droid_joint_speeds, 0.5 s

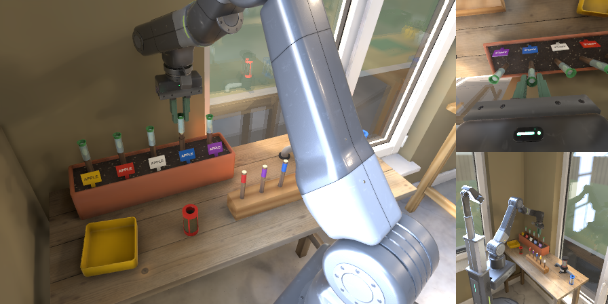R joints 6 46 68 1 67 17, 635 -118 212, 0 2 -100, 40 92 2, 20. Torso joints 490. Base. Camera 64 338 684, 51 -59 -63, -73 -68 4

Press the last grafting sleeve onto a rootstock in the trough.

[0.00, 0.06, 0.04, 0.00, -0.10, 0.00, 0.90, 0.000, 0.000, 0.000, 0.000]
